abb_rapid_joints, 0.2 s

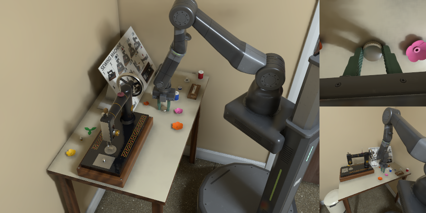R joints -37 66 92 1 22 -94, 468 229 16, 0 0 -100, -76 -65 0, 35. Torso joints 531. Base. Camera -559 1096 1231, 58 -47 -67, -63 -77 0
MoveAbsJ [-37.2,65.9,91.9,0.6,21.9,-94.2], vmax, fine, tool0;
g_MoveTo 35.4;
Set_torso [531.2];
Set_base [0.0,0.0,0.0];

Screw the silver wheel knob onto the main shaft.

MoveAbsJ [-37.2,65.8,91.9,0.5,22.2,-94.1], vmax, fine, tool0;
g_MoveTo 31.4;
